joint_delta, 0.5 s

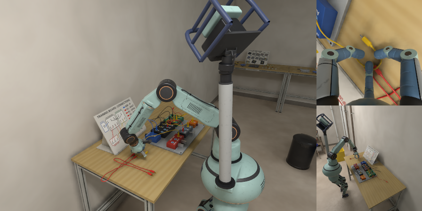R joints -27 46 95 -44 56 -36, 471 100 858, 5 -57 -82, -8 82 -57, 22, tips 0 -19 133, 16 10 133, -16 9 133. Torso joints 290. Base. Camera -208 976 1661, 49 -78 -39, -85 -53 0

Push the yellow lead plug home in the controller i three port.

R535512516494471521501i500500500m500500499 B500500500
